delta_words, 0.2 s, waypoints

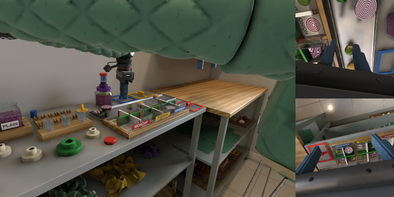R 239 55 687, 0 100 0, -69 0 -73, 110. L -102 232 796, 0 100 -1, -42 1 91, 36. Base. Camera 1164, 2 29 96, 100 -6 0

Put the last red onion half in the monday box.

R right 0 L left 51 down 5 near 4 cw 9 B500500500
